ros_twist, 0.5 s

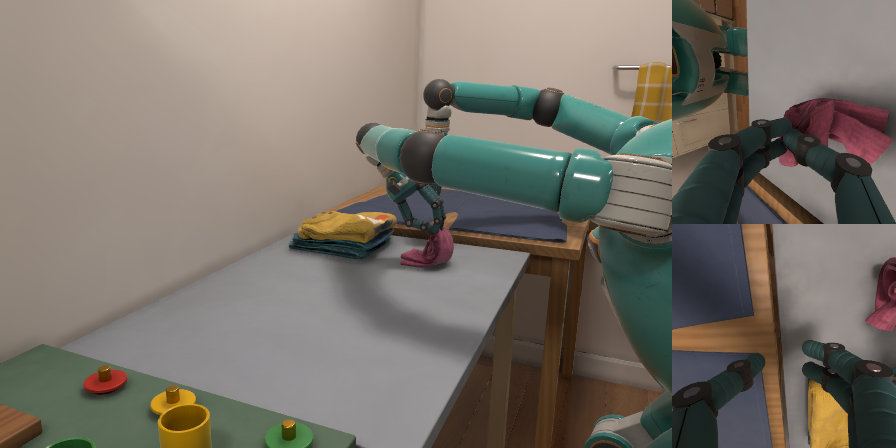R 575 -183 128, 1 0 -100, -10 100 0, 34, tips 0 -27 145, 12 25 147, -12 25 147. L 494 -5 92, -63 -8 -77, 77 10 -63, 0, tips 0 8 144, 12 -1 145, -12 -3 147. Base. Camera 16 1133 425, 52 -81 -26, -84 -54 -1

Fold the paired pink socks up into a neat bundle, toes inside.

right_twist: {linear: {x: 0.000, y: 0.000, z: 0.000}, angular: {x: 0.00, y: 0.00, z: 0.00}}
right_gripper: {position: 0.034}
right_thumb: {thumb_x: 0.000, thumb_y: 0.000, thumb_z: 0.000}
right_index: {index_x: 0.000, index_y: 0.000, index_z: 0.000}
right_middle: {middle_x: 0.000, middle_y: 0.000, middle_z: 0.000}
left_twist: {linear: {x: -0.013, y: -0.006, z: -0.013}, angular: {x: -0.03, y: 0.21, z: 0.00}}
left_gripper: {position: 0.000}
left_thumb: {thumb_x: 0.000, thumb_y: 0.000, thumb_z: 0.000}
left_index: {index_x: 0.000, index_y: 0.000, index_z: 0.000}
left_middle: {middle_x: 0.000, middle_y: 0.000, middle_z: 0.000}
cmd_vel: {linear: {x: 0.000, y: 0.000}, angular: {z: 0.000}}
